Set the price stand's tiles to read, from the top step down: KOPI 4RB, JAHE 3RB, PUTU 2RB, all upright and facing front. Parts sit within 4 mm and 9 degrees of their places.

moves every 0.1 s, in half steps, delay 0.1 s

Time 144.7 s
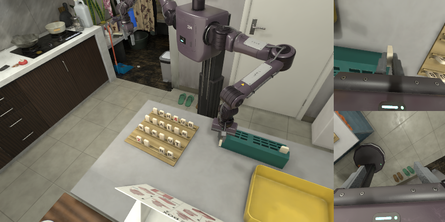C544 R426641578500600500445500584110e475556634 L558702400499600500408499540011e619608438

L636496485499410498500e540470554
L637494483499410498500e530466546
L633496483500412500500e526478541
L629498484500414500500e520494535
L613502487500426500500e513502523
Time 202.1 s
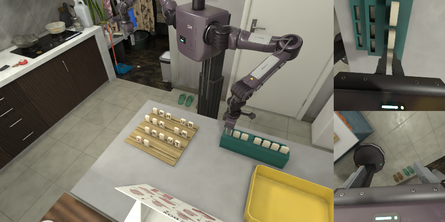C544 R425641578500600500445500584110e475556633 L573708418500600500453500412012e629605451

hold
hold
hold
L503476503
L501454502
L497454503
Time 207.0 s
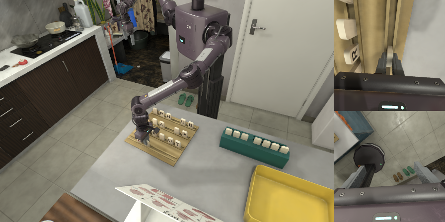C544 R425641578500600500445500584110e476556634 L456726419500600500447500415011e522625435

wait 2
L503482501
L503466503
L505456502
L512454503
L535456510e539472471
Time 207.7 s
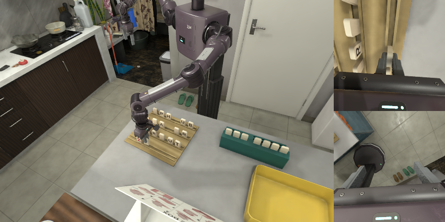C544 R425641578500600500445500584110e476556634 L456720419500600500447500415011e524622433

L562458520e560472459
L595460524
L617462529
L631464532
L635464530
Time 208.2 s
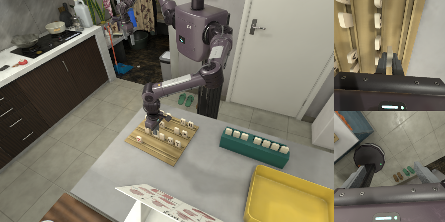C544 R425641578500600500445500584110e476556634 L476709424499600499447499415011e546615421

L638466527
L637468520
L639470515502498499500
L641470510
L641470505
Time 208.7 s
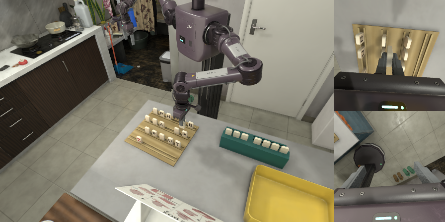C544 R425641578500600500445500584110e475556634 L509701430499600500447499415011e583611419

L641470501501498497500
L641474494e633482586
L639478491500498500500e624474606
L638482484500496500500e600448612
L638486478e573420610
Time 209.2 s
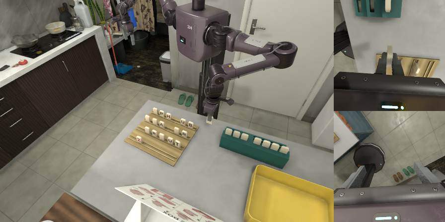C544 R426641578500600500445500584110e475556633 L548693430499600500449500414011e621605441

L637494472499498498500e552426604
L634502465e534452588
L632516461500498500500e522472567
L630526457500496500500e514484544
L630532453e506492522
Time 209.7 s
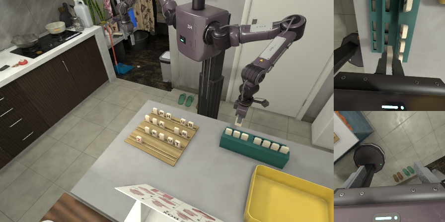C544 R425641578500600500445500584110e475556633 L588693421499600500451500413011e635589467

L628534447
L624536445
L617538444e493514470
L604536448499498498500e491524462
L586534453
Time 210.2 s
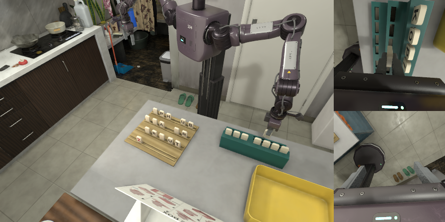C544 R426641578500600500445500584110e475556633 L623703406499600501452500412011e635589466

L563530464
L544526475
L525518486
L509510496
L503504501
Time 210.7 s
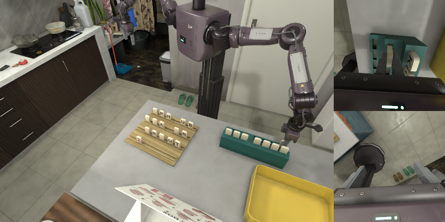C544 R426641578500600500445500584110e475556633 L639711397500600501453500412011e631595456

L501500502
hold
hold
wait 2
L498498505
hold
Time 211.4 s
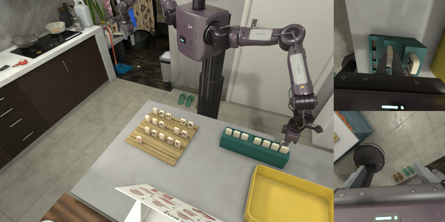C544 R426641578500600500445500584110e475556633 L639712397500600500453500412011e631596456

hold
hold
L499500503
L499506503
L502508504
L502508504
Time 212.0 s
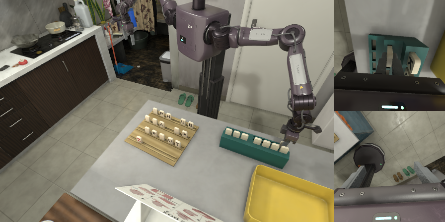C544 R426641578500600500445500584110e475556633 L639713397500600500453500412011e631596455

L499508503
L499510503
L501510502
L501510502
L502506504
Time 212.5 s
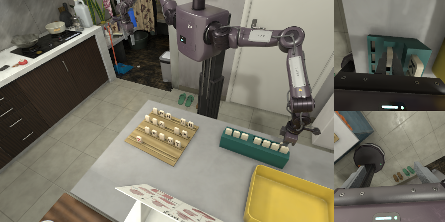C544 R426641578500600500445500584110e475556633 L639716397500600500453500412011e631597454

L502502504
hold
hold
L499498503500500500517
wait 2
L502498504
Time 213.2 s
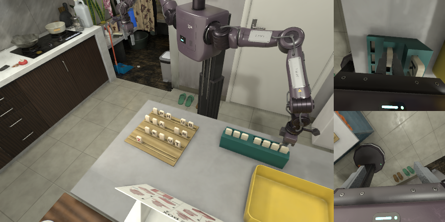C544 R426641578500600500445500584110e475556633 L639717397500600500453500412011e630598454

hold
hold
hold
hold
hold
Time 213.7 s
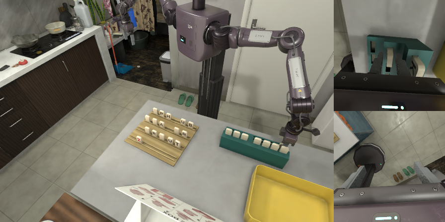C544 R426641578500600500445500584110e475556633 L639717397500600500453500412028e630598454

hold
hold
L501482502
L501466502
L500462504
L496466506
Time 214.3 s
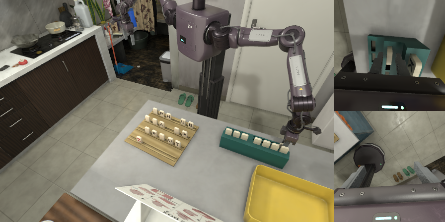C544 R426641578500600500445500584110e475556633 L639713397500600500453500412028e631596455

L481472516498502501500e511490524
L461480529500506500500
L431486545500516500500
L405490562500526500500
L387494570501542502500e508484527
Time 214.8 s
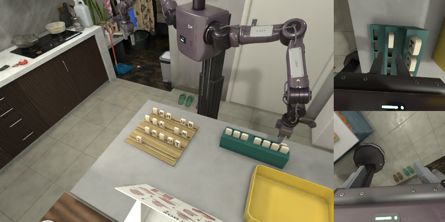C544 R426641578500600500445500584110e475556633 L630707403500600500448500415028e633591462

L381498571501558502500
L378500565498570501500
L378504565500580500500e487492477
L376506562501584502500e482506462
L376506560501586502500e478516448
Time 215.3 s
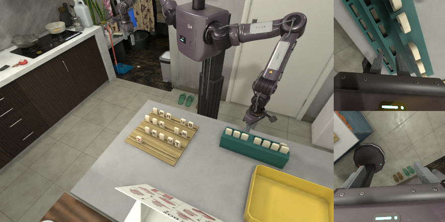C544 R425641578500600500445500584110e475556633 L597707421500600500410500457028e633587463

L374506556500586500500e467526429
L373508554500586500500e454540415
L373510550501586502500e437554408
L372512548501586502500e426566406
L371514544500586500500
